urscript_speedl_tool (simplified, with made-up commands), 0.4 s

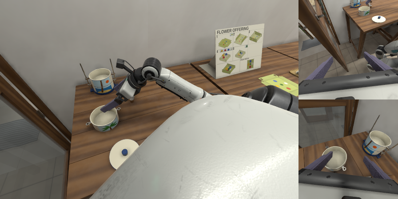R -177 399 401, -71 69 16, 21 -1 98, 128. L -384 383 -243, -7 71 70, 100 0 9, 128. Base. Head -50 45. Camera 1297, 0 71 70, 100 0 0

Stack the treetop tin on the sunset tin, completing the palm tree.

right: speedl(in_tool([-0.034, -0.131, 0.000, 0.13, -0.06, -0.12]), a=5)
right: rq_move(0)
left: speedl(in_tool([0.000, 0.000, 0.000, 0.00, 0.00, 0.00]), a=5)
left: rq_move(0)
set_base([0.000, 0.000, 0.000])
set_head([0.00, 0.00])
